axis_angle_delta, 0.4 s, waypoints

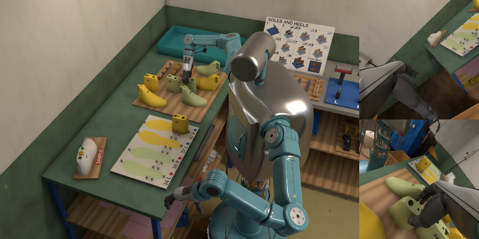R 189 -643 909, -1 0 -100, 54 84 -1, 44, tips 15 17 125, 21 77 126, 4 77 126. L 450 350 1099, 0 0 -100, -87 50 0, 96, tips 15 12 123, 21 -106 124, 4 -106 125. Base. Camera 619 1122 2246, -15 -72 -67, -97 23 -3

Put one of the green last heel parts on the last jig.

right position: 0.0 0.0 -0.8; rotation: -0.45 -0.81 -0.39 0.1; gripper: 4.4; thumb: 0.0 0.0 0.0; index: 0.0 0.0 0.0; middle: 0.0 0.0 0.0
left position: 0.0 0.0 0.0; thumb: 0.0 0.0 0.0; index: 0.0 0.0 0.0; middle: 0.0 0.0 0.0
base: 0.0 0.0 0.0
